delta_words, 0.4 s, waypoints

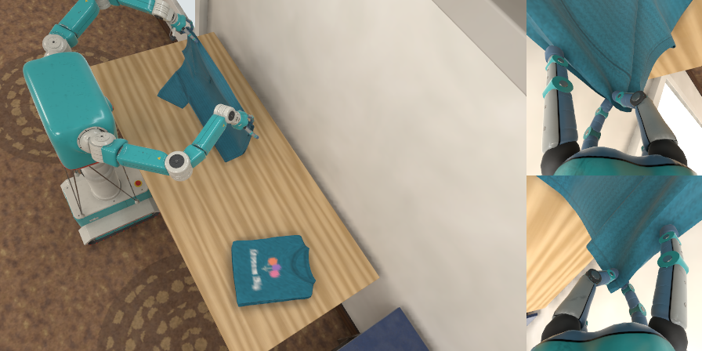R 170 1432 1011, 56 76 34, 65 -65 39, 0, tips 0 0 121, 79 0 121, 0 13 123, -75 0 122. L -144 1413 1539, 57 75 33, -65 66 -38, 1, tips 0 5 122, 84 0 118, 0 -10 123, -75 0 121. Base. Camera 1691, 15 88 46, 99 -16 0

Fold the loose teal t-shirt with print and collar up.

R left 27 down 10 near 16 tipnear 1 tipleft 1t500523481i500500500m500465471r500500500 L left 31 down 5 near 18 tipnear 1 tipleft 1 close 1t500476481i501500500m500536469r500500500 B500500500
